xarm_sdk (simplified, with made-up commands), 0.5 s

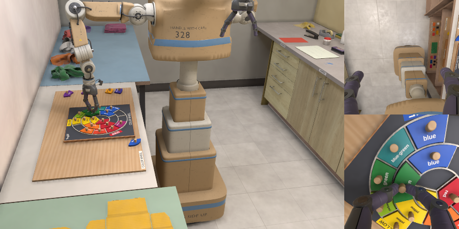R 140 -538 56, 0 0 -100, 73 68 0, 7, tips 0 -11 146, 0 12 146. L 395 109 508, 0 0 -100, 0 -100 0, 126, tips 0 75 146, 0 -74 147. Base. Camera 1718 -435 897, -85 17 -49, 18 98 3
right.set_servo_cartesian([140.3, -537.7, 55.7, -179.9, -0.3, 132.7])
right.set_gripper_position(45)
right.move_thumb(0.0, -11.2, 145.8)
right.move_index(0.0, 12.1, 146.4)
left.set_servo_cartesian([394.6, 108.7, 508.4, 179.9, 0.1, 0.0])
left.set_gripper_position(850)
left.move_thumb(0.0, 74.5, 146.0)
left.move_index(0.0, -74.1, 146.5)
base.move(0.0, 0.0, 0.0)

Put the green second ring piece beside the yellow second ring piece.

right.set_servo_cartesian([140.3, -537.7, 46.8, -179.5, -0.1, 132.7])
right.set_gripper_position(0)
right.move_thumb(0.0, -12.1, 145.9)
right.move_index(0.0, 11.1, 146.4)
left.set_servo_cartesian([394.5, 108.9, 508.4, 179.9, 0.2, 0.0])
base.move(-0.1, 0.0, 0.0)
